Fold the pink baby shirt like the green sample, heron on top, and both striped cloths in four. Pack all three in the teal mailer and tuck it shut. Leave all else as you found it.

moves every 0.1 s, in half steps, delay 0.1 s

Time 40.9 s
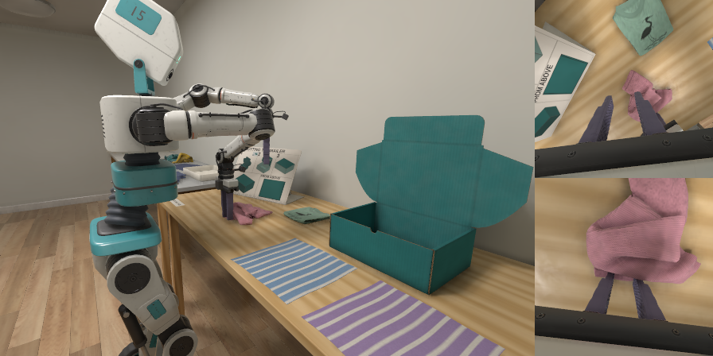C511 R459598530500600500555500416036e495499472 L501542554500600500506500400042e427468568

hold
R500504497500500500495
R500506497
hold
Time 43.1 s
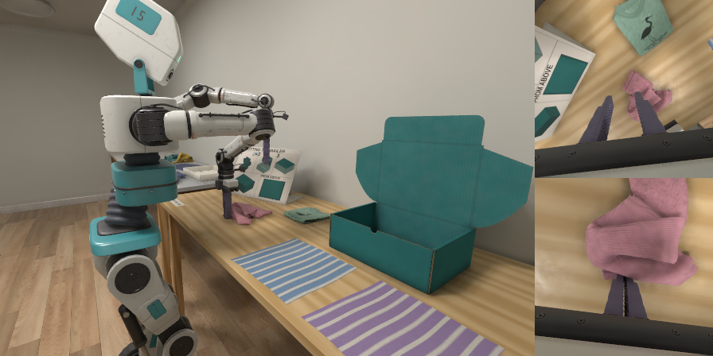C511 R459598530500600500555500416004e495499473 L501542554500600500506500400042e427468568

hold
hold
R502504499498500501490
hold
R500506500
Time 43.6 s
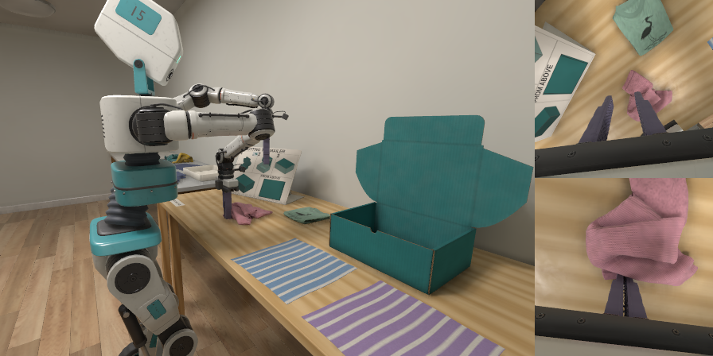C511 R459598530500600500555500416003e495499472 L501542554500600500506500400042e427468568

hold
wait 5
R496502495
R492498491
R488492482
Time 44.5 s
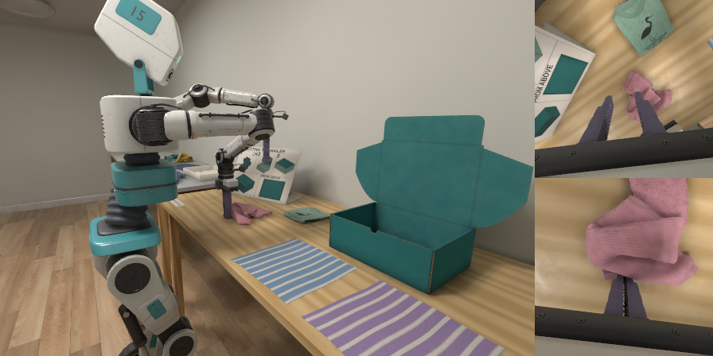C511 R458598529500600500555500416003e495499472 L501542554500600500506500400042e427468568

R481488474
R477492472
R479496471
R480498470
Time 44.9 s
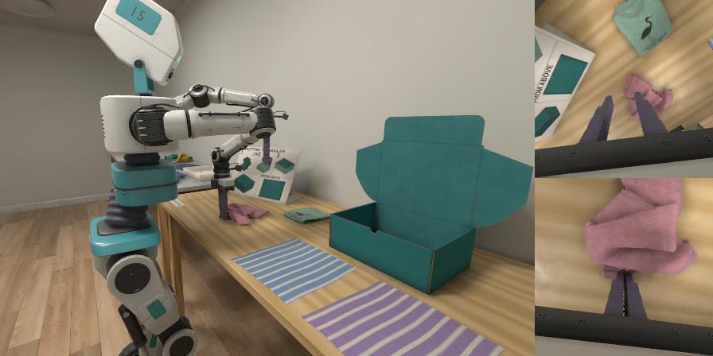C511 R454596525500600500555500416003e496497471 L501542554500600500506500400042e427468568

R478498469
R476500468
R478500466
R479500465
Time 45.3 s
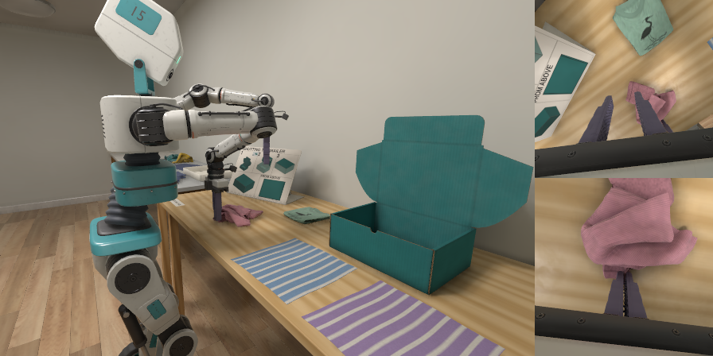C511 R449596517500600500555500416003e497497468 L501542554500600500506500400042e427468568

R479500465
R484500474
R490500485
hold
